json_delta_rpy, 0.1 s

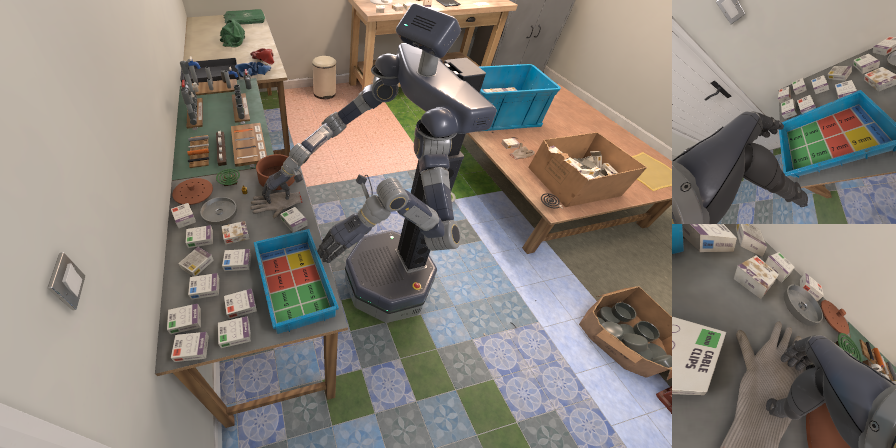R 586 -82 20, 0 0 -100, 100 -2 0, 62, tips 15 9 124, 21 86 126, 4 86 125, -12 86 122, -27 88 109. L 463 426 265, 10 -15 -98, -98 -21 -7, 96, tips 15 12 123, 21 -106 124, 4 -106 125, -13 -107 122, -28 -104 102. Base. Camera 657 1038 1070, -19 -64 -74, -96 27 1

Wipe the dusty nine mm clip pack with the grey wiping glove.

{"right": {"position": {"x": -0.4, "y": 0.2, "z": -2.3}}}
